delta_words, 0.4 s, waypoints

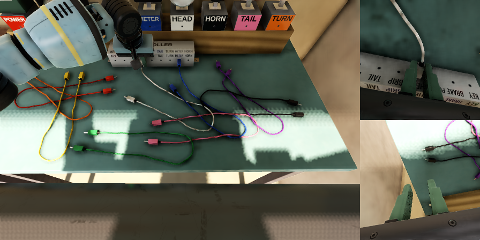R 412 247 244, 0 95 31, -100 0 1, 27. L -136 419 474, 0 95 31, -100 0 0, 11. Base. Head 0 60. Camera 458, 0 87 50, 100 0 0

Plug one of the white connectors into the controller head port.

R down 1 away 1 L right 0 tipaway 1 tipright 1 open 15 B500500500
